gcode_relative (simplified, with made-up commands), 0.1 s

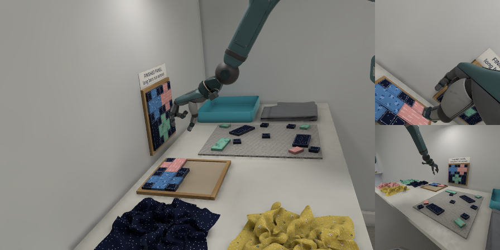R 709 -204 188, 27 -5 -96, 89 -36 27, 27, tips 15 17 125, 15 76 126, 6 43 74. Base. Camera 685 837 518, 0 -95 -30, -99 3 -10

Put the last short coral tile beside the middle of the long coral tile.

G91 G1 X-17.4 Y-3.5 Z-6.2 A0.5 B0.5 C-0.8 S27.0
